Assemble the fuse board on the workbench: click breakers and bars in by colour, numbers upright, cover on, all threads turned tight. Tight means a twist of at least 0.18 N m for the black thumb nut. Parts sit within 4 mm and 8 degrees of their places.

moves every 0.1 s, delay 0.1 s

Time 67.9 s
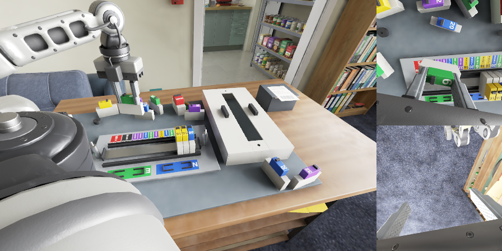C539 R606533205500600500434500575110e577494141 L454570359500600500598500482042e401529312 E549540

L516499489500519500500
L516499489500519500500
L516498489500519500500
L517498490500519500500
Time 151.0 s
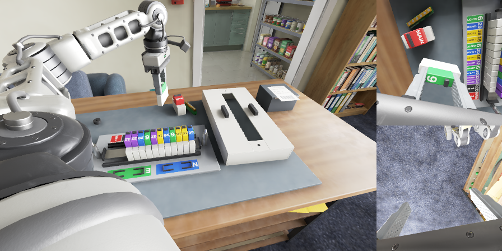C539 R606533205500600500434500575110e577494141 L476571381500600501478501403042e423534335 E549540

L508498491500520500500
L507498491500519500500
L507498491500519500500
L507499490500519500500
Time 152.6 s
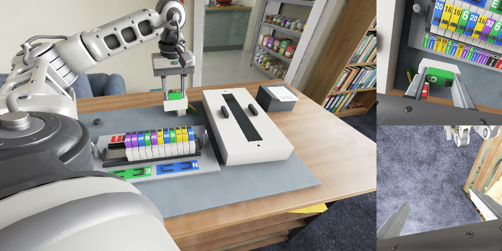C539 R606533205500600500434500575110e577494140 L489569365500600501402500482042e425535336 E549540

L507498491500519500500e504501503
L507498491500520500500e503500503
L508498491500520500500e504500503
L508498490500519500500e504500503
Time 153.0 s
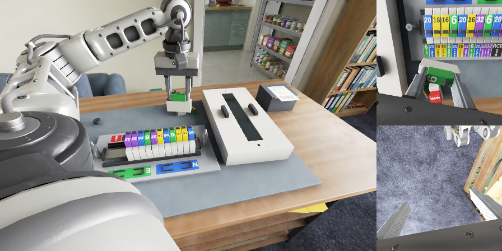C539 R606533205500600500434500575110e577494141 L492568361500600501401500512042e427535337 E549540

L508499490500519500500e504500502
L508499490500519500500
L507499491500519500500
L507499491500520500500
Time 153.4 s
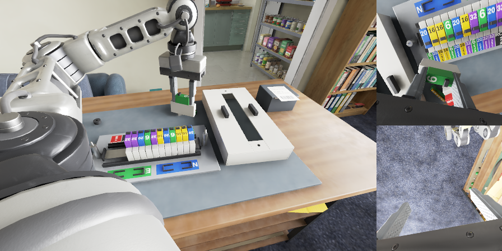C539 R606533205500600500434500575110e577494141 L495568357500600501407500536042e429535338 E549540

L507499491500520500500
L508499491500519500500
L508499490500519500500
L507500490500519501500
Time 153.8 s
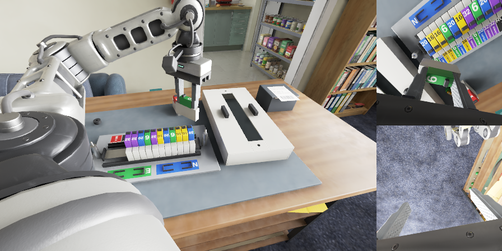C539 R606533205500600500434500575110e577494141 L498568353500600501423500564042e431535339 E549540

L507500491500519501500
L508500491500520500500
L508500491499520500500
L508500491499519500500
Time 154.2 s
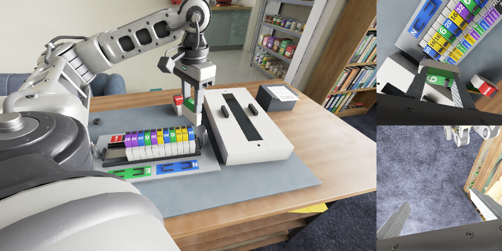C539 R606533205500600500434500575110e577494141 L502568349500600501446499584042e434536341 E549540

L508500491500519500500
L507502490500519500500
L507504490500519500500
L506506493500515500500
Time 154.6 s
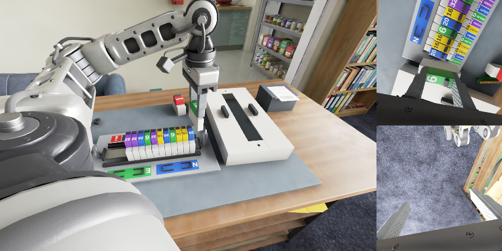C539 R606533205500600500434500575110e577494141 L505568345500600501471499596042e437537342 E549540

L504506495500510500500
L502504497500505500500
hold
hold
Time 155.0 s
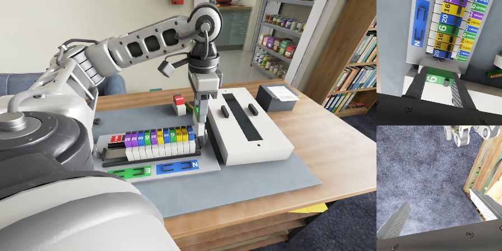C539 R606533205500600500434500575110e577494141 L506570343500600501484499599042e438537342 E549540

L499506501
L499514501
L498522501
L497526500499500500500
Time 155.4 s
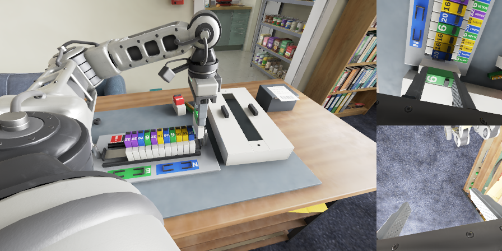C539 R606533205500600500434500575110e577494141 L506574343500600501484499599042e437538342 E549540

L497525499
L498522499
L499518500
L499514500
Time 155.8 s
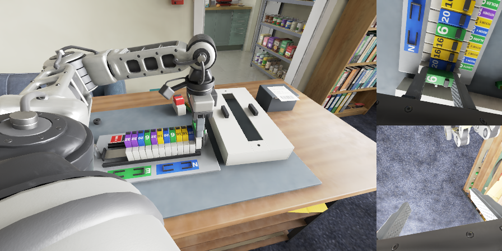C539 R606533205500600500434500575110e577494141 L505585343500600500484500599042e434540341 E549540

L500511500
L500510500
L500511500
L500515500e500498500
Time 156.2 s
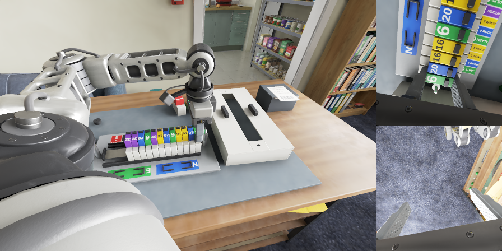C539 R606533205500600500434500575110e577494141 L505588343500600500484500599042e434541341 E549540

L500520500e500499500
L500522500e499504499
L499518501
L499511500
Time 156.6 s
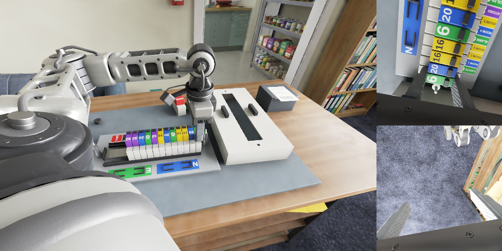C539 R606533205500600500434500575110e577494142 L505588344500600500484500599042e434540342 E549540

L500504500
L500497500
L500496500
hold
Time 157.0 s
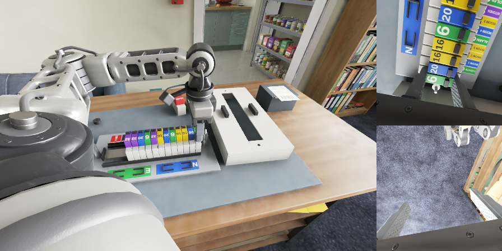C540 R606533205500600500434500575110e577494140 L505588343500600500484500599042e433540340 E549540

hold
hold
L500496500500500500513
hold
hold
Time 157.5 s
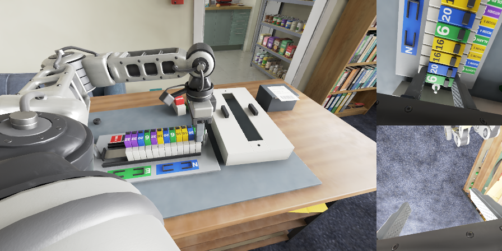C540 R606533205500600500434500575110e577494141 L505588343500600500484500599055e433540340 E549540

hold
L500500500
L500493500
L499484500
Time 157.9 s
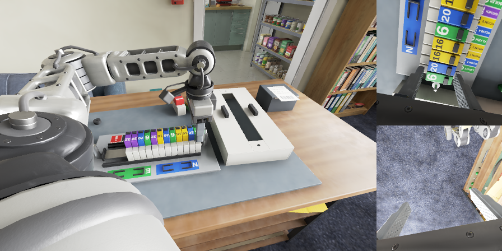C539 R606533205500600500434500575110e577494141 L505587343500600500484500599055e433540341 E549540

L497474500500498500500
L494467501500496500500
L487471503500490500500
L481480504500485500500
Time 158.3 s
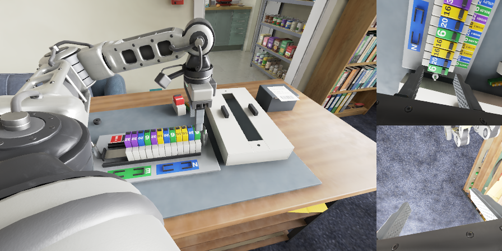C539 R606533205500600500434500575110e577494141 L503575343500600500480500598055e433538341 E549540

L476489505500482500500
L475496505500481501500
L475500505500480501500
L475501505500481500500
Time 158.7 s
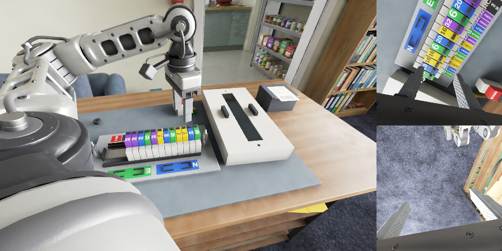C539 R606533205500600500434500575110e577494141 L493571345500600500454500589055e425535337 E549540

L474500505500481500500
L474500505500480500500
L475500505500480500500
L475500505500481500500
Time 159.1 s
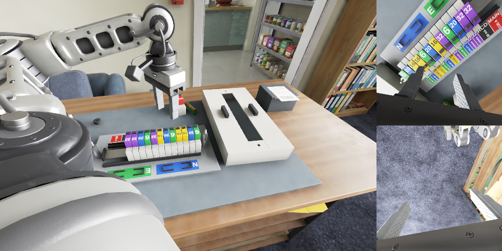C539 R606533205500600500434500575110e577494141 L482571347500600500430500572055e415532329 E549540

L475500505500481500500e482496482
L474501506500481500500e483496481
L475501506500480500500e483498481
L475501505500480500500e485496481
